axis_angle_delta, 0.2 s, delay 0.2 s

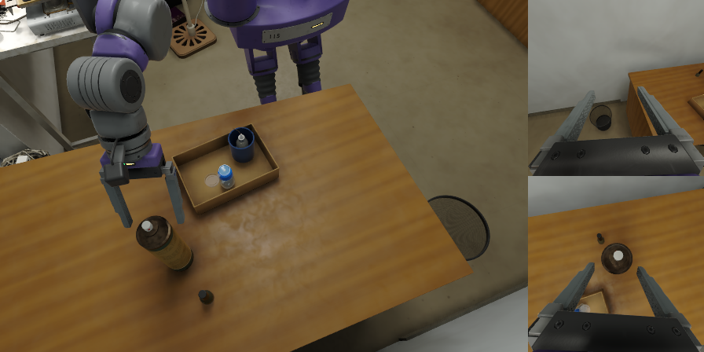R 570 -517 201, 42 -12 -90, -28 -96 0, 80. L 349 257 401, 87 -14 -47, -12 -99 6, 80. Camera 820 -400 733, -43 15 -89, 35 94 -1

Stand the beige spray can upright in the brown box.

right position: 2.6 -0.7 -4.4
